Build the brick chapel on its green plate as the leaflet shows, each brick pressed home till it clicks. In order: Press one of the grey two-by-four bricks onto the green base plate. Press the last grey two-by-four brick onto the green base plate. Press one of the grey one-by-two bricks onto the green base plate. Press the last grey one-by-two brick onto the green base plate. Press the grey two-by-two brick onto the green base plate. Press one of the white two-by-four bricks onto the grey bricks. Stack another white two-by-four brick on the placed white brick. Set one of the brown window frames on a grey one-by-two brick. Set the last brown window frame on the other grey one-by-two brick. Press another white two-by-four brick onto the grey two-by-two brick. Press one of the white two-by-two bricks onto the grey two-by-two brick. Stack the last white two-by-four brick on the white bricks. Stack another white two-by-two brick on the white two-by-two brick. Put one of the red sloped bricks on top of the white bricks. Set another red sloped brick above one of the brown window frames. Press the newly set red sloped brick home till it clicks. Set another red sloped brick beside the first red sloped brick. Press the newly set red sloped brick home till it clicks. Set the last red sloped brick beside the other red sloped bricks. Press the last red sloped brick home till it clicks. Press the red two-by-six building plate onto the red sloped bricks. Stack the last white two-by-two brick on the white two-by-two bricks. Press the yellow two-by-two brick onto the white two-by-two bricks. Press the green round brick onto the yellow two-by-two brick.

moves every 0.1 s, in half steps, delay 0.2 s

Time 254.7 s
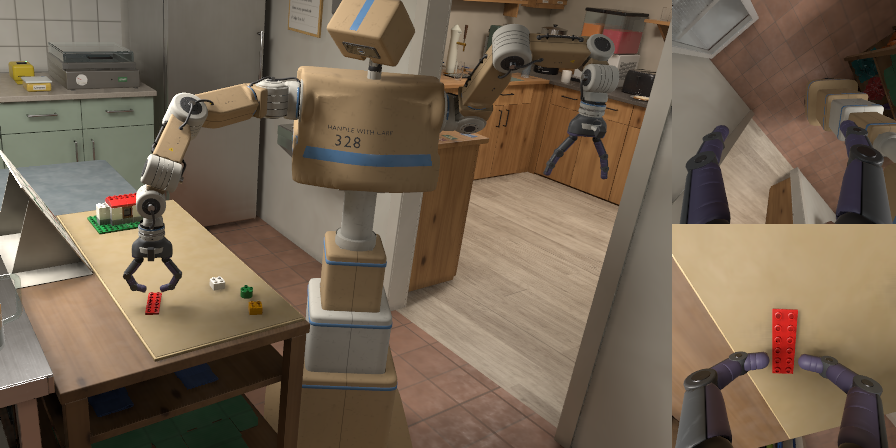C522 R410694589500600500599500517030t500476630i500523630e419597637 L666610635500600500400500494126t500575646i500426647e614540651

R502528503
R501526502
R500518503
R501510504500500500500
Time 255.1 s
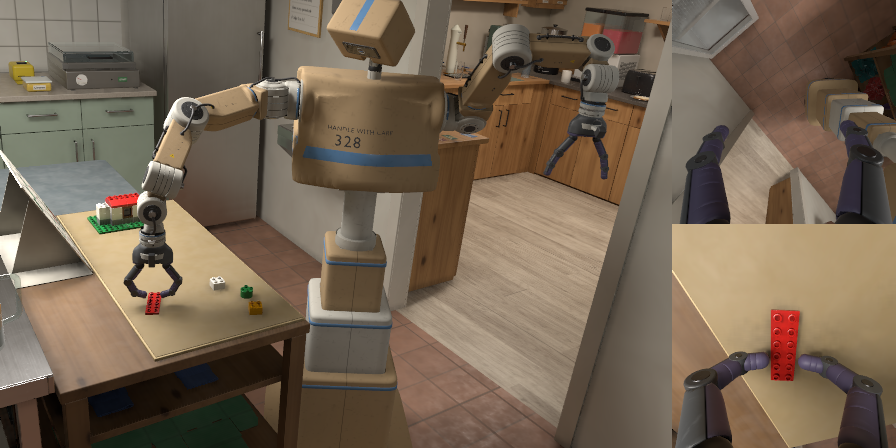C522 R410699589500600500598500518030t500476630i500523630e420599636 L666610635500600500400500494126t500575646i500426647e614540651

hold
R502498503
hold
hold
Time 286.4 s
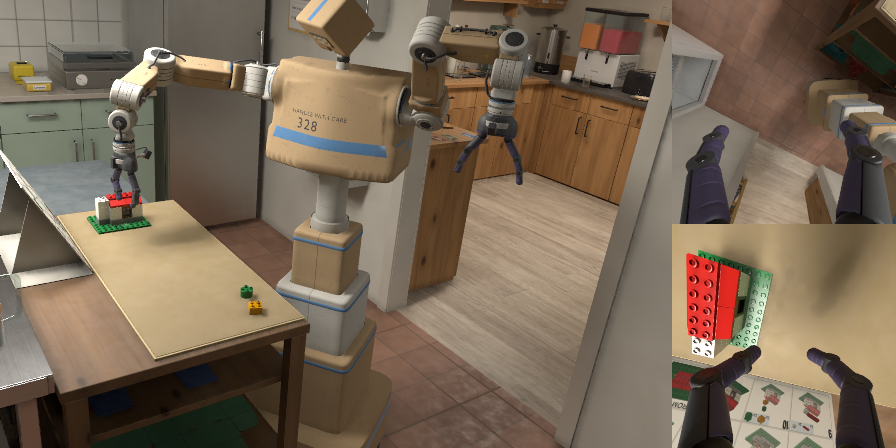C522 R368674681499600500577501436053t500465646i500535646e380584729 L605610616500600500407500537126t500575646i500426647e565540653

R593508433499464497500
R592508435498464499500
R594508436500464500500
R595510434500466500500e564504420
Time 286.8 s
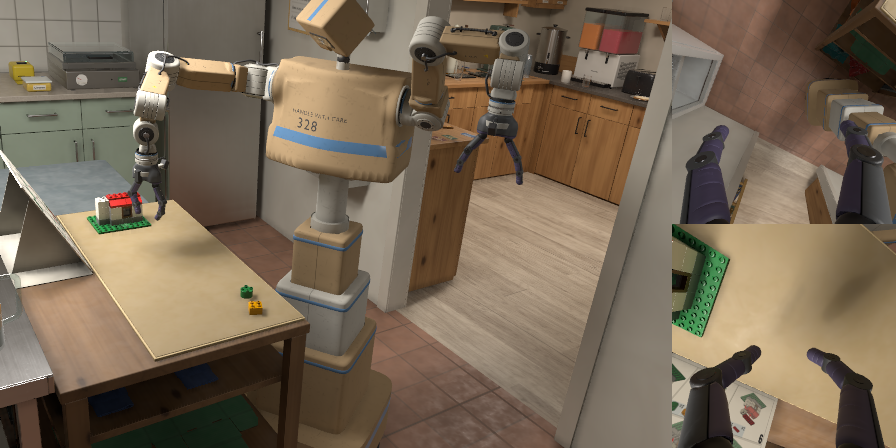C522 R388676666500600500590500457053t500465646i500535646e386585716 L605610616500600500407500537126t500575646i500426647e565540653

R593508433498468499500e568504425
R590508434498470499500e575508428
R589510436498472499500
R588512438498474499500
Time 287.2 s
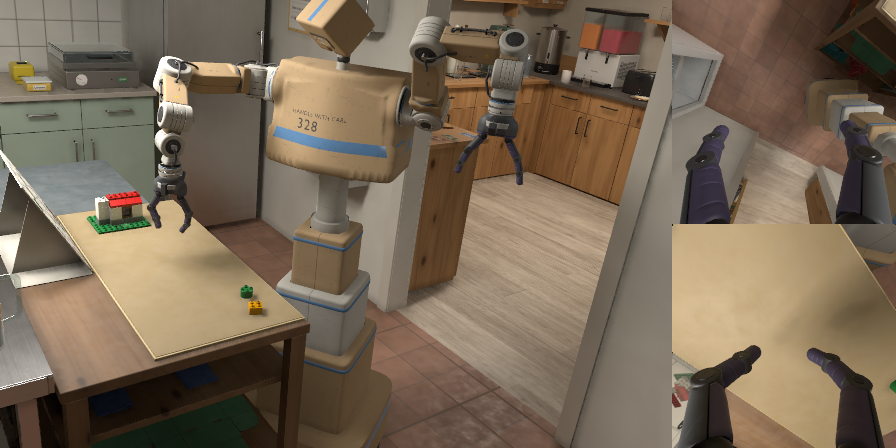C522 R407678652500600500598500481053t500465646i500535646e398586700 L605610616500600500407500537126t500575646i500426647e565540653

R579514446498478499500
R563514456499484502500
R542516470499490502500
R526518484498494499500
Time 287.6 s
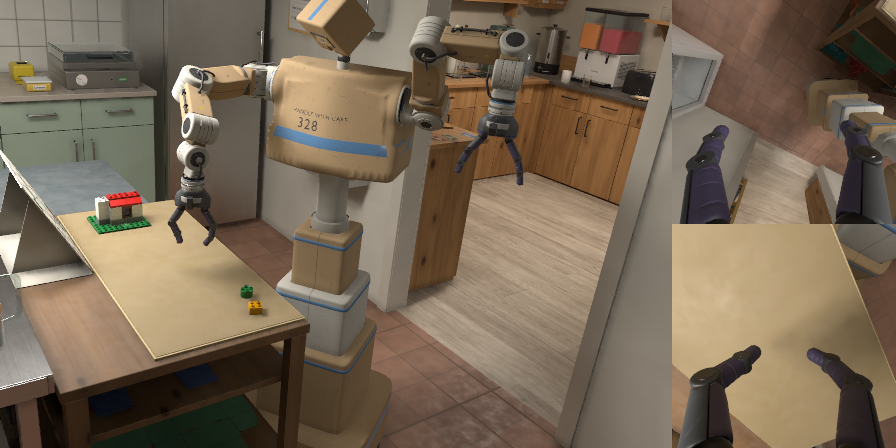C522 R425681639500600500600500499053t500465646i500535646e415589688 L606610616500600500407500537126t500575646i500426647e565540653

R512512495
hold
hold
hold
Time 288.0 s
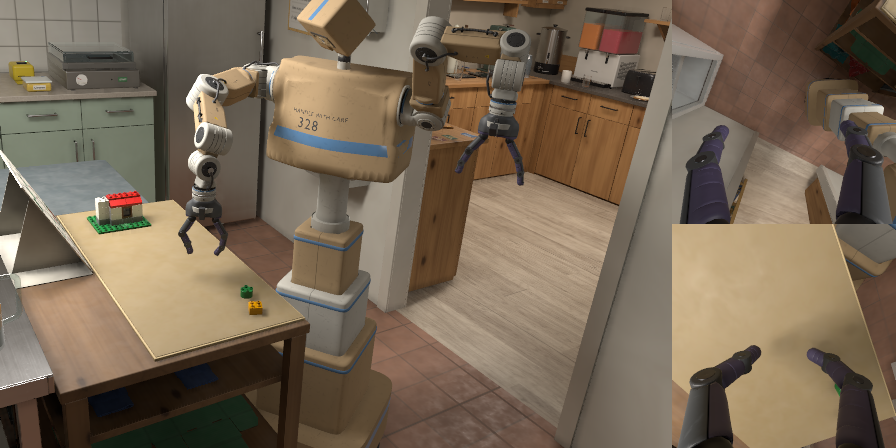C522 R432685634500600500600500504053t500465646i500535646e424593684 L606610616500600500407500537126t500575646i500426647e565540653

hold
hold
R496498507
R494498508
hold
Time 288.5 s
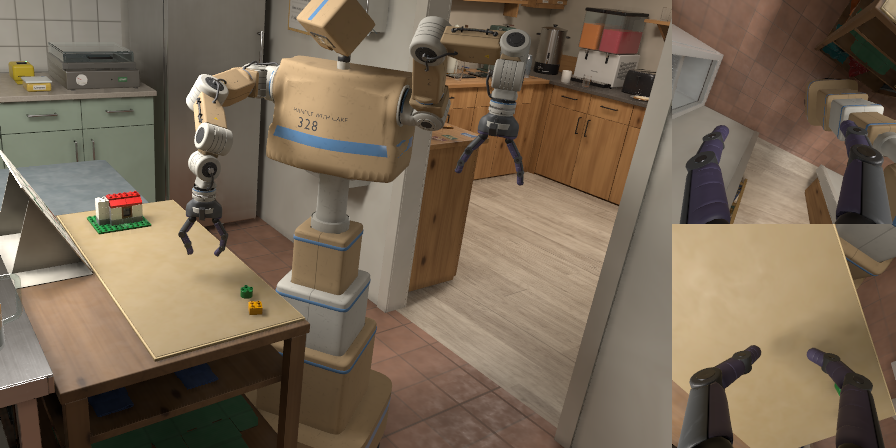C522 R432685634500600500600500504053t500465646i500535646e424593684 L606610616500600500407500537126t500575646i500426647e565540653

hold
hold
B502503502
B509512510
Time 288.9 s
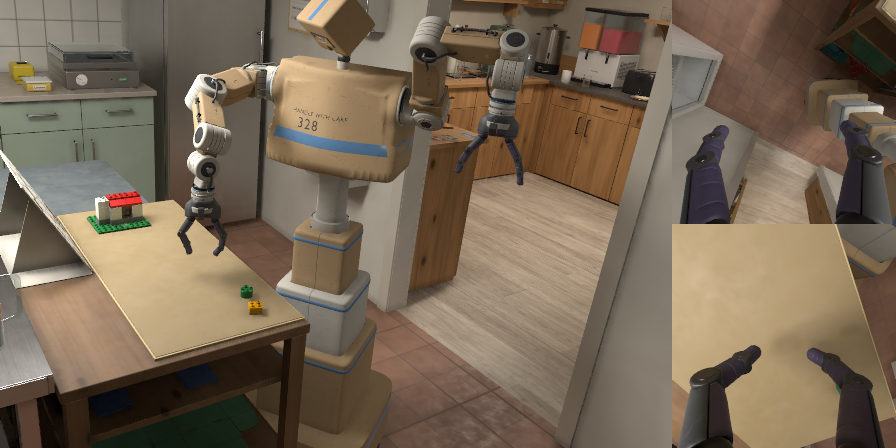C522 R431685634500600500600500504053t500465646i500535646e423593684 L606610616500600500407500537126t500575646i500426647e565540653

B518525520
B525536528
B530544534
B533548538
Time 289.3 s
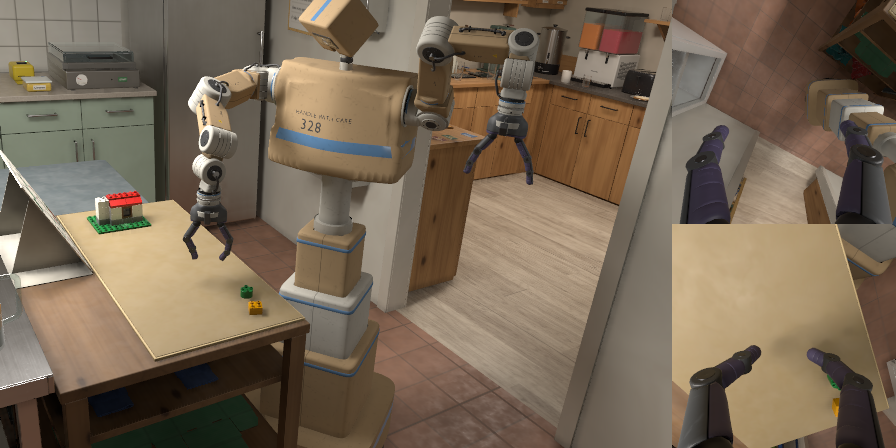C522 R438685625501600500600499508053t500465646i500535646e428593676 L613609613500600500406500533126t500575646i500426647e571540649

B532545536
B528539531
B521530524
B512517514
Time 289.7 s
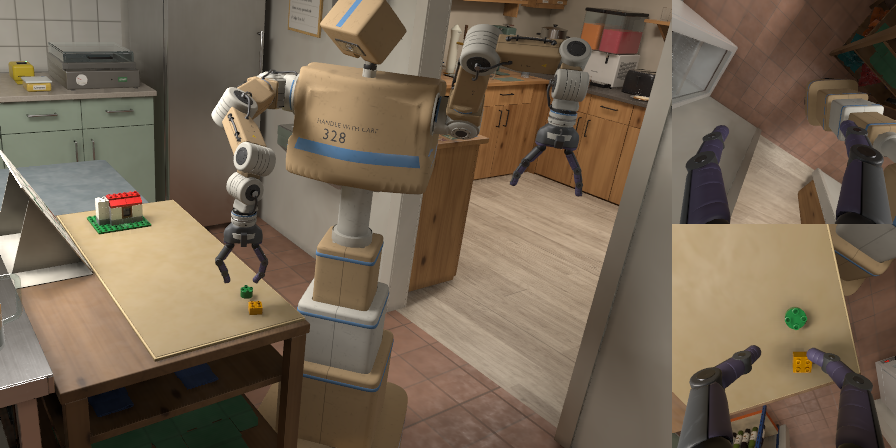C522 R464685598500600500598500518053t500465646i500535646e447593650 L640611604500600500403500523126t500575646i500426647e592540637

hold
hold
hold
hold
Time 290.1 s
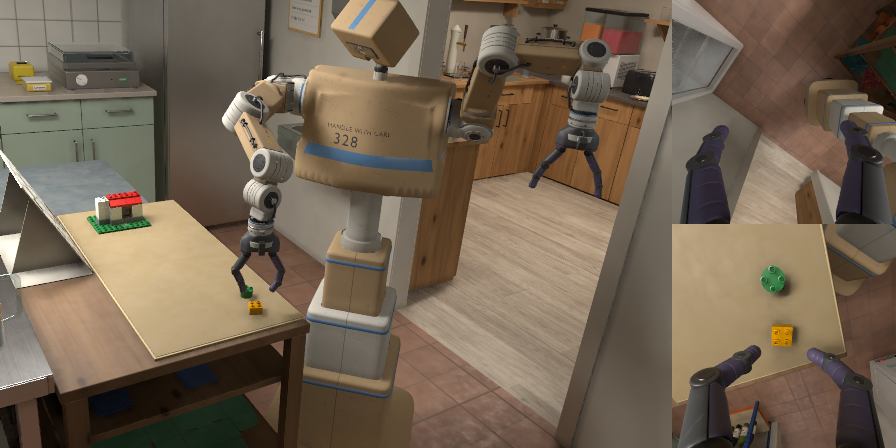C522 R472685590500600500598500522053t500465646i500535646e455592638 L647610603500600500402500520126t500575646i500426647e600540632

hold
hold
hold
hold
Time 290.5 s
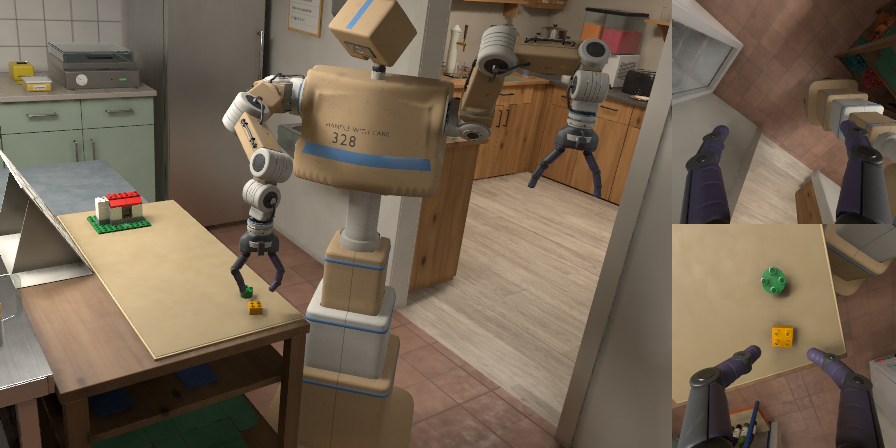C522 R472685590500600500598500522053t500465646i500535646e456593638 L648610603500600500402500520126t500575646i500426647e602540632

hold
hold
R496520505t500505500i500495500
R492544507500502500500
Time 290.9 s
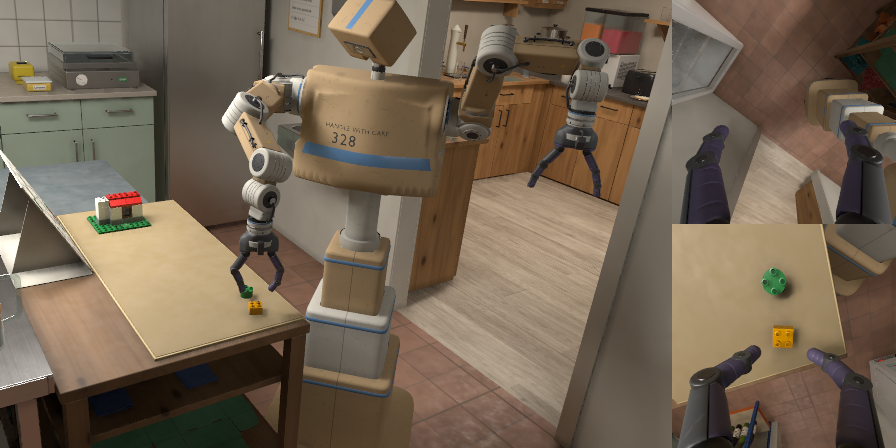C522 R472685590500600500598500521053t500465646i500535646e456593638 L647610603500600500402500520126t500575646i500426647e601540632

R492552507t500505500i500495500
R496546505t500506500i500495500
R498530503t500506500i500495500
R498516506t500506500i500495500
